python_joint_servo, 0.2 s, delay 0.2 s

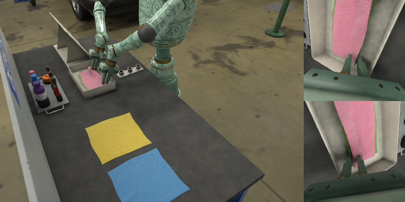R joints 62 22 -107 80 52 -64 13, 483 -113 37, 41 0 -91, 91 -1 41, 17. L joints 66 14 -114 75 57 -62 17, 486 79 38, 40 1 -92, -92 0 -40, 17. Torso joints 482. Base. Camera 864 1225 885, -41 -64 -65, -85 53 0
right.servo_j([1.074, 0.377, -1.861, 1.390, 0.907, -1.112, 0.234])
right.gripper.move(0.017)
left.servo_j([1.153, 0.246, -1.986, 1.309, 1.000, -1.086, 0.288])
left.gripper.move(0.017)
torso.move(0.482)
base.move(0.000, 0.000, 0.000)

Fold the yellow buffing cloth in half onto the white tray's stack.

right.servo_j([1.100, 0.406, -1.853, 1.465, 0.954, -1.169, 0.248])
left.servo_j([1.184, 0.275, -1.976, 1.381, 1.050, -1.133, 0.295])
